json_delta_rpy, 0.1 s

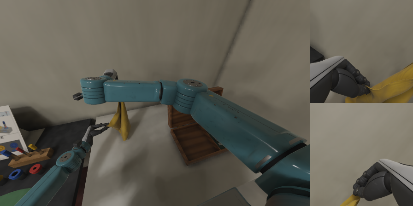R 614 21 1177, 55 -15 -82, 79 -22 57, 0, tips 16 40 125, 23 48 125, 7 48 126. L 574 123 948, 36 -92 -14, -93 -37 3, 0, tips 14 -38 126, 24 -47 125, 7 -49 126. Base. Camera 128 -26 1439, 73 -23 -64, -31 -95 0

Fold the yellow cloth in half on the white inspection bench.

{"right": {"position": {"x": 1.0, "y": -14.6, "z": -0.7}}, "left": {"position": {"x": 9.0, "y": 4.2, "z": 10.2}, "rotation": {"roll": -1.4, "pitch": -0.5, "yaw": -5.6}}}
